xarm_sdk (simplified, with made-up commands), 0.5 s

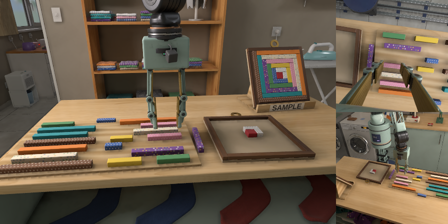R 708 514 84, 0 -2 -100, 1 100 -2, 60. Base. Camera 105 560 371, 91 -7 -40, -8 -100 0
arm.set_servo_cartesian([708.5, 514.0, 83.5, -179.1, -0.2, 179.4])
arm.set_gripper_position(288)
base.move(0.0, 0.0, 0.0)

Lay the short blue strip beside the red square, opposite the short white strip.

arm.set_servo_cartesian([690.4, 647.1, 74.0, -179.8, 0.0, 180.3])
